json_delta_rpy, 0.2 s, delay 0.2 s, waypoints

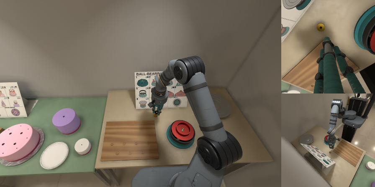R 556 35 111, 1 1 -100, -2 -100 -1, 28. Base. Camera 20 167 877, 68 -2 -73, -3 -100 0

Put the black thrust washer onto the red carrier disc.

{"arm": {"position": {"x": -54.6, "y": -76.2, "z": 16.4}, "rotation": {"roll": 0.0, "pitch": 0.6, "yaw": 0.0}, "grip": 0.15}, "base": {"forward": 0.0, "left": 0.2, "turn_left": 0.0}}
